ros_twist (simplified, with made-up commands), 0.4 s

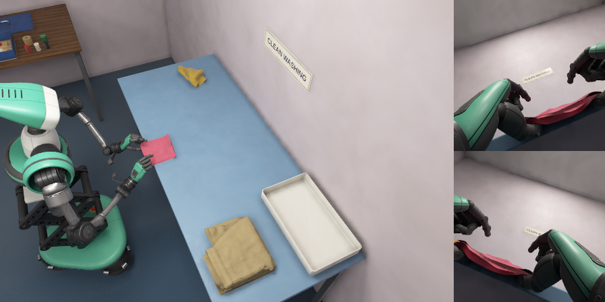R 497 -69 823, 89 41 -20, 22 0 98, 33, tips 14 14 124, 15 79 125, 6 44 74, -9 40 66, -22 39 60. L 498 53 821, 89 -41 -21, -23 0 -97, 33, tips 15 -13 125, 15 -79 126, 7 -44 74, -10 -40 66, -22 -39 60. Base. Camera 352 -1277 2320, 28 57 -77, 90 -43 2

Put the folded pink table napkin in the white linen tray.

right_twist: {linear: {x: -0.004, y: 0.001, z: 0.009}, angular: {x: 0.00, y: -0.01, z: 0.00}}
right_gripper: {position: 0.032}
right_thumb: {thumb_x: 0.000, thumb_y: 0.000, thumb_z: 0.000}
right_index: {index_x: 0.000, index_y: 0.000, index_z: 0.000}
right_middle: {middle_x: 0.000, middle_y: 0.000, middle_z: 0.000}
right_ring: {ring_x: 0.000, ring_y: 0.000, ring_z: 0.000}
right_little: {little_x: 0.000, little_y: 0.000, little_z: 0.000}
left_twist: {linear: {x: -0.001, y: 0.001, z: 0.011}, angular: {x: 0.00, y: -0.03, z: 0.00}}
left_gripper: {position: 0.032}
left_thumb: {thumb_x: 0.000, thumb_y: 0.000, thumb_z: 0.000}
left_index: {index_x: 0.000, index_y: 0.000, index_z: 0.000}
left_middle: {middle_x: 0.000, middle_y: 0.000, middle_z: 0.000}
left_ring: {ring_x: 0.000, ring_y: 0.000, ring_z: 0.000}
left_little: {little_x: 0.000, little_y: 0.000, little_z: 0.000}
cmd_vel: {linear: {x: 0.000, y: 0.000}, angular: {z: 0.000}}
